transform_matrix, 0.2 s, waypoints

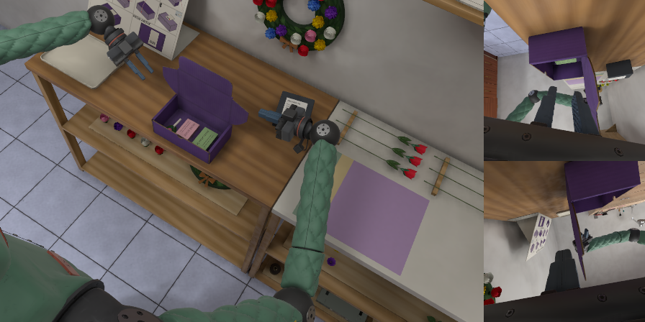R 859 -136 966, 5 97 -24, -100 5 0, 0. L 801 262 965, -12 -84 -53, 90 -31 29, 24. Base. Camera 83 -366 1987, 49 17 -85, 47 -88 10
right matrix: -0.012 -0.999 0.047 0.859 -0.243 0.049 0.969 -0.136 -0.970 0.000 -0.244 0.966; gripper: 0.000
left matrix: 0.407 0.905 -0.123 0.801 0.448 -0.315 -0.837 0.262 -0.796 0.286 -0.534 0.965; gripper: 0.024
base: 0.000 0.000 0.000

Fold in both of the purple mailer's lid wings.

right matrix: -0.002 -0.999 0.039 0.858 -0.247 0.038 0.968 -0.136 -0.969 -0.007 -0.247 0.967; gripper: 0.004
left matrix: 0.196 0.975 -0.100 0.817 0.339 -0.163 -0.927 0.267 -0.920 0.148 -0.363 0.975; gripper: 0.032
base: 0.000 0.000 -0.001
